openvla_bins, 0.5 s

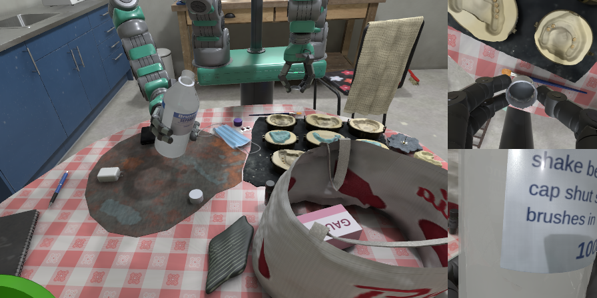R -104 -32 661, 40 64 -66, -84 -3 -54, 43, tips 0 -34 144, 12 30 145, -12 23 144. L 238 -205 934, 5 81 59, -98 15 -12, 25, tips 0 23 145, 12 -20 147, -12 -20 147. Camera 515, -5 -80 -59

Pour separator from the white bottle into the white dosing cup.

97 153 137 129 158 95 57 128 128 128 128 128 128 128 128 128 115 138 184 129 149 143 21 128 128 128 128 128 128 128 128 128
